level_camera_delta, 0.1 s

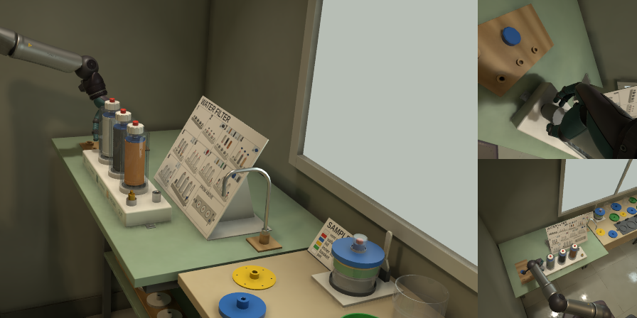R -375 657 1833, -9 85 -52, 88 31 36, 45, tips 15 17 124, 24 78 126, 6 77 124, -10 40 64, -22 39 58. Base. Camera 744, 3 35 94, 100 -8 0

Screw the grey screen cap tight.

R498500499500429500514t500491500i500505500m500506501r500500502l500500500 B500500500
